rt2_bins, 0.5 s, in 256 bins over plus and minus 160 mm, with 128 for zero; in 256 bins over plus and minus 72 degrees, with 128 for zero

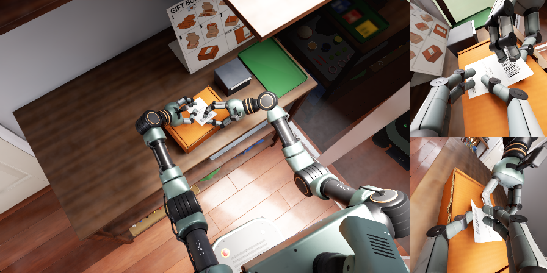R 629 -16 962, 32 86 -40, 70 7 71, 15, tips 0 -18 145, 12 14 146, -12 14 147. L 694 18 955, 17 -79 -59, -93 6 -36, 9, tips 0 13 144, 12 -14 147, -12 -13 146. Base. Camera 201 226 2089, 30 -16 -94, -46 -89 1

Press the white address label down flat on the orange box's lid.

0 100 112 135 128 131 128 220 128 130 127 128 128 128 128 128 128 128 128 128 128 128 128 202 128 130 128 128 128 128 128 127 128 128 128 128
